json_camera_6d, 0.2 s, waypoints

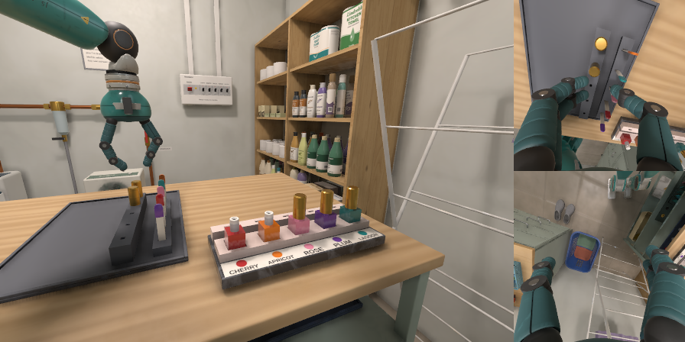R 347 -102 -160, 0 97 25, -70 -18 69, 126, tips 0 -75 146, 12 74 147, -12 74 147. L -270 -21 482, 0 97 25, 84 -14 53, 31, tips 0 25 145, 12 -23 147, -12 -23 146. Base. Head 45 14. Camera 239, 0 -97 -25
{"right": {"position": [0.347, -0.102, -0.160], "rotation": [-0.711, 0.173, -0.682, -0.704, -0.176, 0.689], "gripper": 0.126, "thumb": [0.000, -0.075, 0.146], "index": [0.012, 0.074, 0.147], "middle": [-0.012, 0.074, 0.147]}, "left": {"position": [-0.270, -0.021, 0.482], "rotation": [-0.543, -0.206, 0.814, 0.840, -0.137, 0.525], "gripper": 0.031, "thumb": [0.000, 0.025, 0.145], "index": [0.012, -0.023, 0.147], "middle": [-0.012, -0.023, 0.146]}, "base": [0.000, 0.000, 0.000], "head": [0.792, 0.250]}

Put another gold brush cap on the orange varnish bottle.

{"right": {"position": [0.347, -0.102, -0.160], "rotation": [-0.711, 0.173, -0.682, -0.704, -0.175, 0.689], "gripper": 0.126, "thumb": [0.000, -0.075, 0.146], "index": [0.012, 0.074, 0.147], "middle": [-0.012, 0.074, 0.147]}, "left": {"position": [-0.281, 0.000, 0.488], "rotation": [-0.586, -0.204, 0.784, 0.810, -0.141, 0.569], "gripper": 0.030, "thumb": [0.000, 0.025, 0.145], "index": [0.012, -0.023, 0.147], "middle": [-0.012, -0.022, 0.147]}, "base": [0.000, 0.000, 0.000], "head": [0.790, 0.250]}
